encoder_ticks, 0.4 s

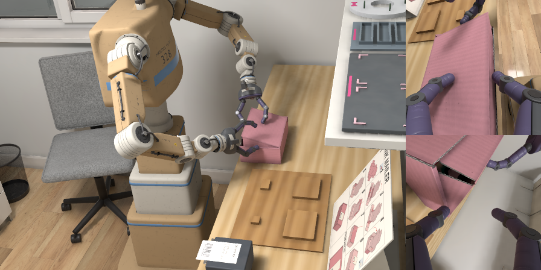R joints 22 60 -72 108 18 3 28, 417 -193 121, 69 68 -25, -6 40 92, 63, tips 0 -44 147, 0 35 147. L joints 64 18 -89 88 -34 -9 138, 400 -59 98, 14 -73 -67, -98 0 -21, 55, tips 0 36 146, 0 -36 146. Torso joints 553. Base. Camera 605 -1793 1140, -19 83 -53, 98 16 -11
2298,2736,1225,3279,2247,2086,2366,63,0,-44,147,0,35,147,2778,2256,1035,3054,1661,1949,3619,55,0,36,146,0,-36,146,553,0,0,2048

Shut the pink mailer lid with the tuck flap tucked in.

2273,2858,1246,3323,2265,2152,2415,55,0,-37,146,0,35,147,2736,2256,1061,3083,1634,1899,3737,51,0,36,146,0,-32,146,553,0,0,2048
